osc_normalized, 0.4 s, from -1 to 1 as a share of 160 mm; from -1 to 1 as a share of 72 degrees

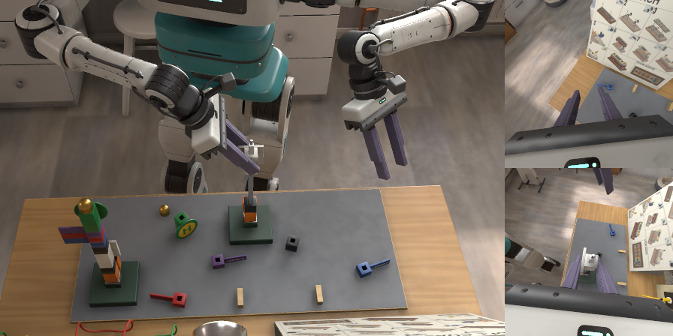R 413 180 255, -17 54 -82, 96 29 0, 31. L 354 460 250, 31 44 -85, 82 -58 0, 44. Base. Camera 1122 341 1148, -61 -14 -78, -23 97 1

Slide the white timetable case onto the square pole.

[0.000, 0.001, -0.484, 0.000, 0.000, 0.000, 0.66, 0.000, 0.000, 0.000, 0.000, 0.000, 0.000, 0.32, 0.000, 0.000, 0.000]
